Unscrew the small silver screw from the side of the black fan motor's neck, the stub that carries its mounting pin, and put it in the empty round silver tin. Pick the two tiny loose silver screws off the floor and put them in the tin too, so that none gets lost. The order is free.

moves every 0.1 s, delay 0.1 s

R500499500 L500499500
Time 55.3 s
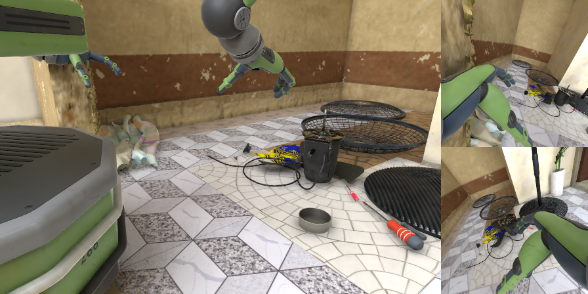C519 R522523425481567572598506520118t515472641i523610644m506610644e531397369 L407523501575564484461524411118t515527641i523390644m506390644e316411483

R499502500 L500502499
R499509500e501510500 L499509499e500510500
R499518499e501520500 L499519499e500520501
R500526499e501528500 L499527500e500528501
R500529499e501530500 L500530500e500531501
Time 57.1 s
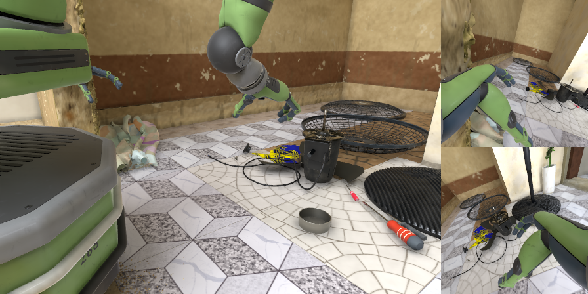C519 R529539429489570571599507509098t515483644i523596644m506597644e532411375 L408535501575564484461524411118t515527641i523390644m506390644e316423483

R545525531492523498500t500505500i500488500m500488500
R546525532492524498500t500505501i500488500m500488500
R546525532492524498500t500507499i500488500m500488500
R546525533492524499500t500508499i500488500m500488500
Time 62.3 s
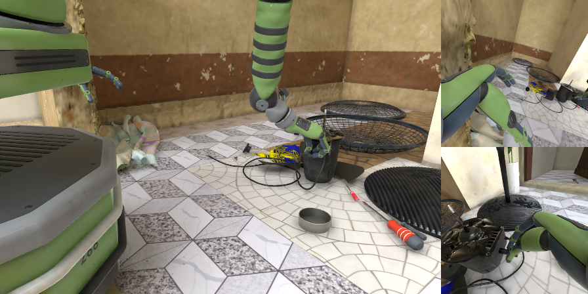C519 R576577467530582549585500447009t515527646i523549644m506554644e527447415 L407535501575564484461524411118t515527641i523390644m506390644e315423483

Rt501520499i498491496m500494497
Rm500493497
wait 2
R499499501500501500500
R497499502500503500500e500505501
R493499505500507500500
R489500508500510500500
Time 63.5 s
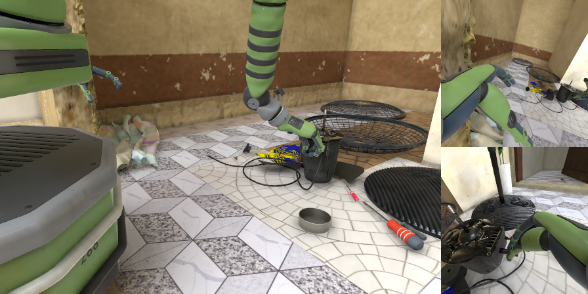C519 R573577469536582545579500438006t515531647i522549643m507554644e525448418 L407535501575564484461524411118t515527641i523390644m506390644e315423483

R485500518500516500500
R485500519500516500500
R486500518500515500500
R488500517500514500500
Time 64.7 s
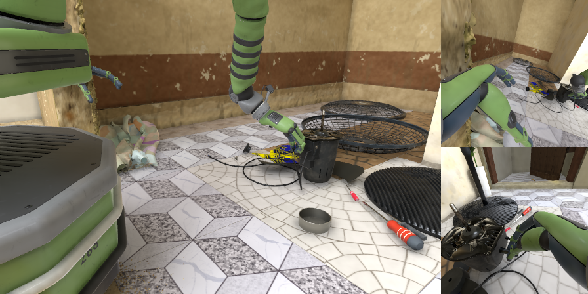C519 R566577478548582531554499416006t515531647i522549643m507554644e517456428 L407535501575564484461524411118t515527641i523390644m506390644e315423483

hold
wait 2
R500500499500499500500t502518498m499492496
R501500498500498500500
R502500496500496500500
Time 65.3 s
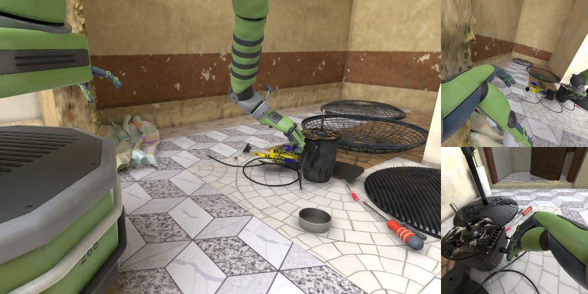C519 R566577478548582531554499416006t515531647i522549643m506554644e517456429 L407535501575564484461524411118t515527641i523390644m506390644e315423483

R503500494500495500500
R503500493500495500500i499492497
R503499494500496500500
R503499495
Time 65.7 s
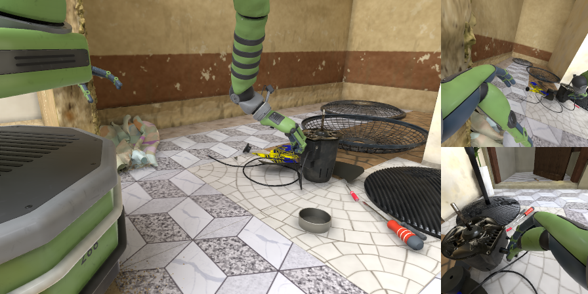C519 R566577477547582533558499418006t515530646i522549643m506553643e518455428 L407535501575564484461524411118t515527641i523390644m506390644e315423483

R502499497
hold
hold
hold
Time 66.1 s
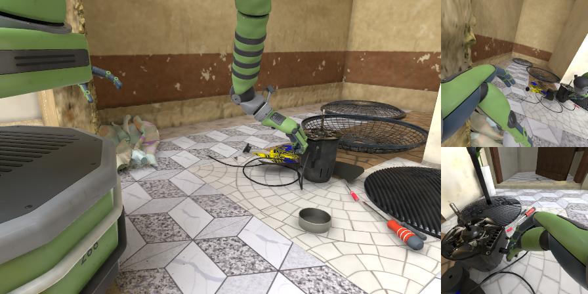C519 R567577477546582534560499420006t516530646i523548643m506553643e518454427 L407535501575564484461524411118t515527641i523390644m506390644e315423483

hold
hold
hold
hold
Rt501514500i499495498m500495498
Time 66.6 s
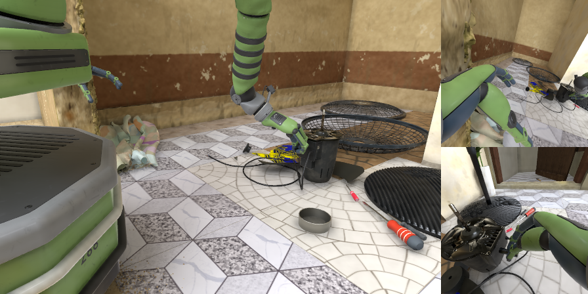C519 R567577476547582534560499420006t516530647i523549643m506553644e519454427 L407535501575564484461524411118t515527641i523390644m506390644e315423483

Rt500505500i500498499m500498499
Rt500499500i500501500m500501500
Rt500499500
Rt500498500i500502500m500502500
Rt500498500i500503500m500502499
Rt500494500i500508500m500506499
R500499500t500491500i501514500m500507500
Rt500494500i500510500
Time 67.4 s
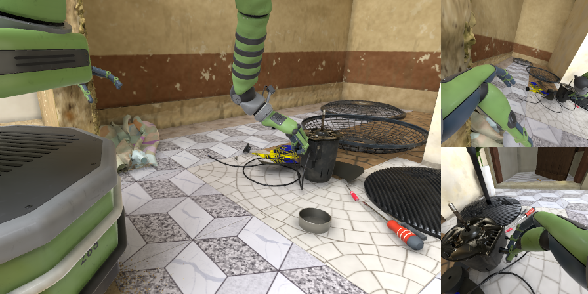C519 R567577476546582534560499420012t515527646i523551643m506556643e519454427 L407535501575564484461524411118t515527641i523390644m506390644e315423483

hold
Ri499500500
Rt499499500
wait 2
R497495498i500500501
R494491495
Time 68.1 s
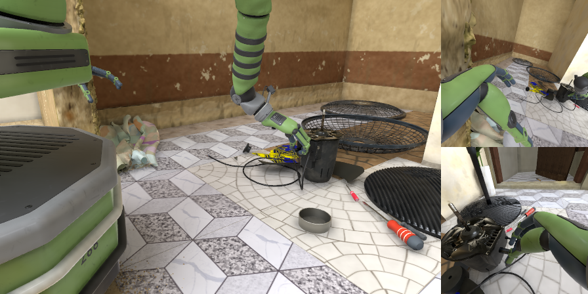C519 R567577476546582534560499420028t515520647i523562643m506562644e519454427 L407535501575564484461524411118t515527641i523390644m506390644e315423483

R488484491
R484478486500499500500
R484475481499497501500
R489476475498495502500
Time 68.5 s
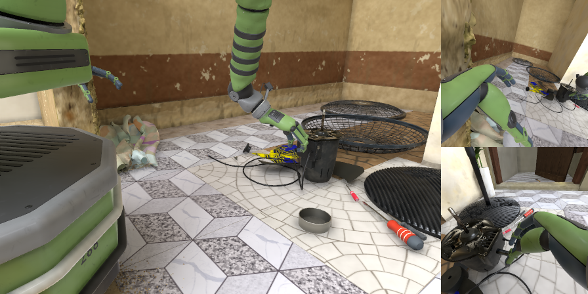C519 R564574474546582534560500420028t515520647i523562644m506562644e519450426 L407535501575564484461524411118t515527641i523390644m506390644e315423483

R500482467495490504500
R512490459493485505500e517473471
R522495454491481506500
R528499451490478507500
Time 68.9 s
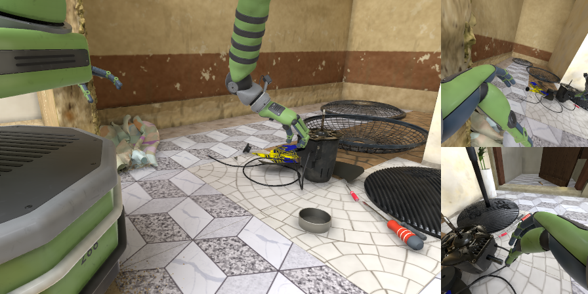C519 R562568467542584534565499424028t515520647i523562644m506562644e522439421 L407535501575564484461524411118t515527641i523390644m506390644e315423483

R530500450490477507500
R531501450490476507500
R531501449489477507500
R531501449489477507500
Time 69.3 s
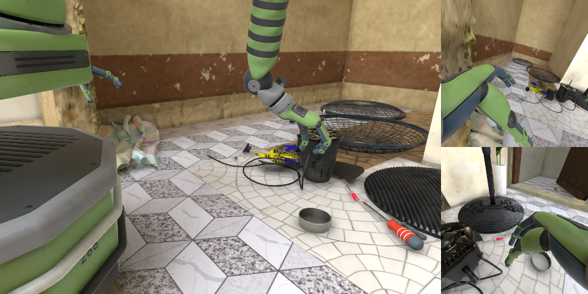C519 R570568451527590533582497443028t515519647i523562644m506562644e528433410 L407535501575564484461524411118t515527641i523390644m506390644e315423483

R532503450489477507500
R533505452489476506500
R536512454488476504500
R538518457487477501500
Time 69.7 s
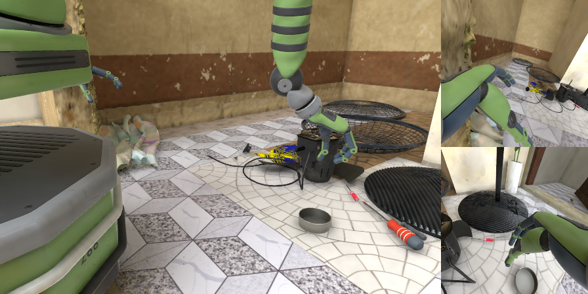C519 R578570437514595528593498462028t515519647i523562644m506562644e531429400 L407535501575564484461524411118t515527641i523390644m506390644e315423483

R540524460487477499500
R541528461487477498500e512532478
R541531462487477497500
R540531463487477497500
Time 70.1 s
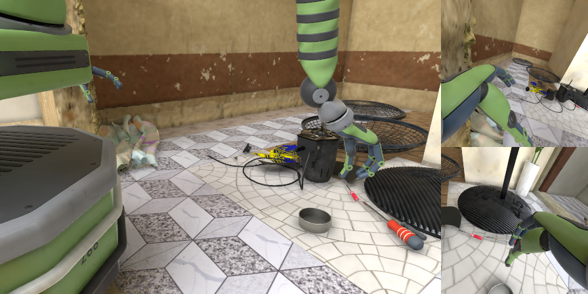C519 R591577422506599516599496490028t515519647i523562644m506562644e534435394 L407535501575564484461524411118t515527641i523390644m506390644e315423483

R536533467489480497500
R530533472490483497500
R520534481494489498500
R511533489496493499500
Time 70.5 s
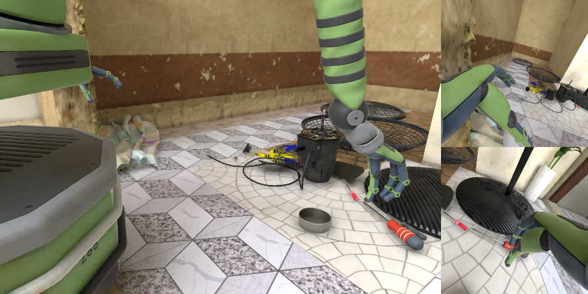C519 R602587411506600504599494513028t515520647i523562644m506562644e537447388 L407535501575564484461524411118t515527641i523390644m506390644e315423483

R505528495
R502521498
R501512499
hold
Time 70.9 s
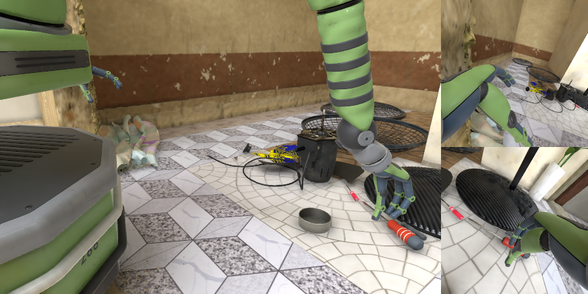C519 R605597408506600501598494519028t515519647i523562644m506562644e537458386 L407535501575564484461524411118t515527641i523390644m506390644e315423483

hold
hold
hold
Rt500509500i500511500m500509500
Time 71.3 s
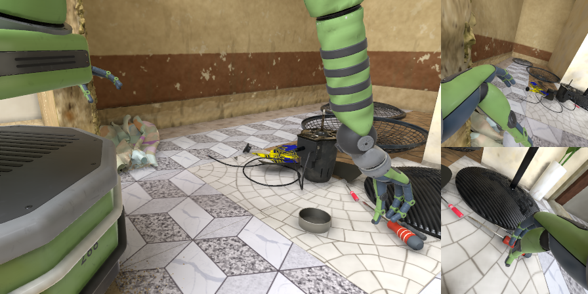C519 R605598408507600501598493519028t515519647i523562644m506562644e537460386 L407535501575564484461524411118t515527641i523390644m506390644e315423483

Rt502524499i499514501m500513501
Rt502523499i499519503m500516503
Ri499519502m500517503
Ri500519500m500516501
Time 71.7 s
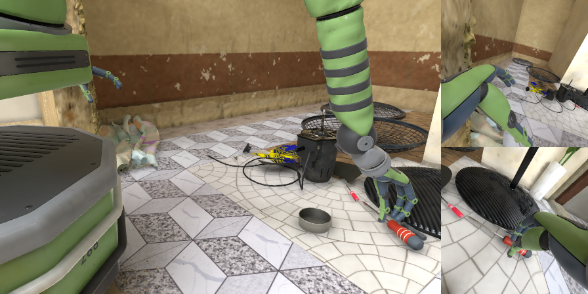C519 R605598408507600501598493519023t516541646i522579646m506577646e537460386 L407535501575564484461524411118t515527641i523390644m506390644e315423483

Ri501515498m500514499
Ri501515497m500514498
Rm500514498
hold
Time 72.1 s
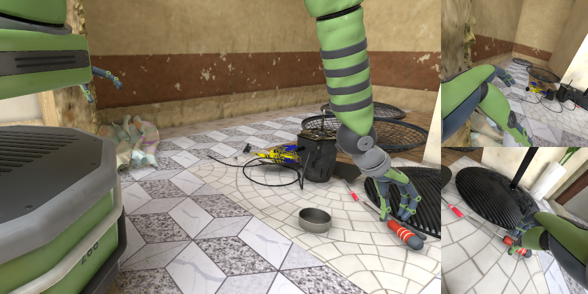C519 R605598408507600501598493519040t517543646i523600644m506596645e537460386 L407535501575564484461524411118t515527641i523390644m506390644e315423483

hold
Ri500501500
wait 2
R501502499
R502506498
R503513496
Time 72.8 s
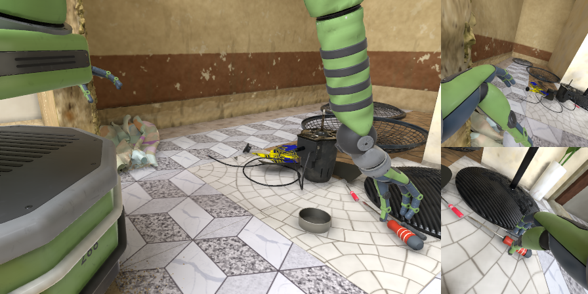C519 R605599408507600501598493519046t517543646i523604644m506604644e537460386 L407535501575564484461524411118t515527641i523390644m506390644e315423483

R504518495
R504520496
R503519497
R502514499
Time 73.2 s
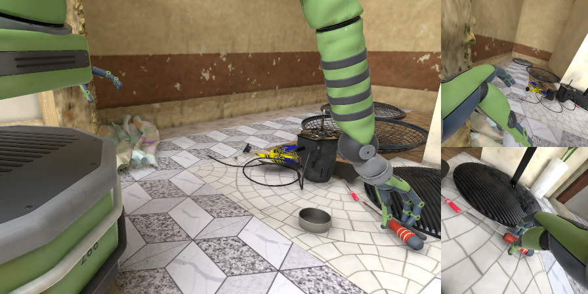C519 R606604407506600501598494519046t517543646i523604644m506604644e537465385 L407535501575564484461524411118t515527641i523390644m506390644e315423483

R501510499
hold
hold
hold
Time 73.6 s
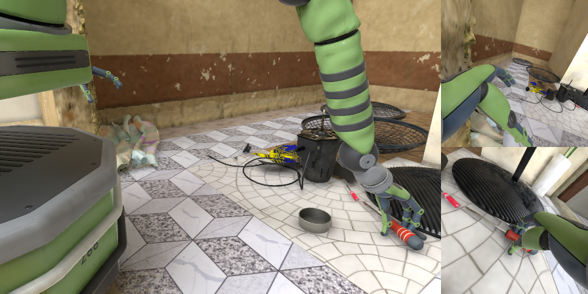C519 R607608406506600501598494519045t517543646i523604644m506604644e536470385 L407535501575564484461524411118t515527641i523390644m506390644e315423483

Rt500501500
Rt500502500
Rt500504499
Rt501513498
Rt504529492
Rt505527492
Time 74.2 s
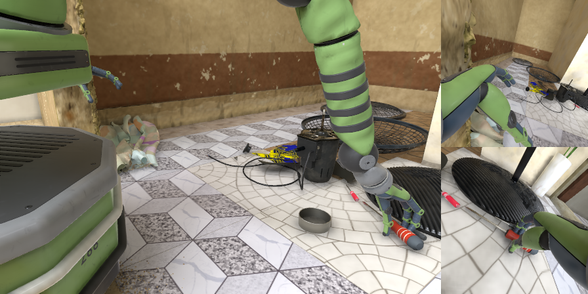C519 R607608406507600501598493519037t517552645i523604644m506604644e536471385 L407535501575564484461524411118t515527641i523390644m506390644e315423483

hold
hold
Rt502505498i500496501m500500499
Ri500493502m500499499
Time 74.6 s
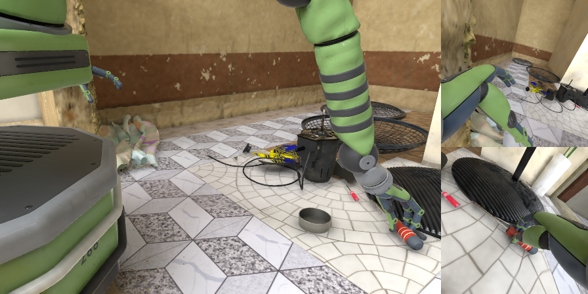C519 R607608406506600501598493519022t521569639i523607643m506605644e536471385 L407535501575564484461524411118t515527641i523390644m506390644e315423483

Ri500490502m500498499
Ri500488502
Rt500506498i500487501m499497500
hold
